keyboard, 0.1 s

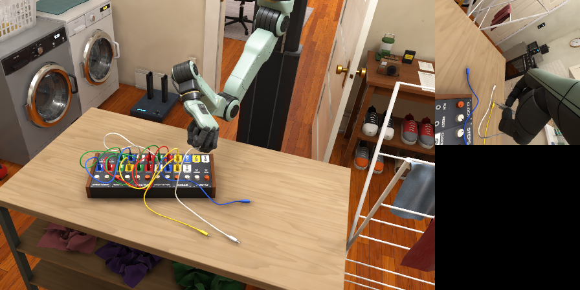R -15 792 1006, -22 91 -36, 76 -8 -65, 0, tips 23 43 129, 25 66 131, 8 55 75, -14 52 67. Base. Camera 993, 4 60 80, 100 -6 0

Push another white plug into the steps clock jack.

> a12 f18 w10 i1 j1
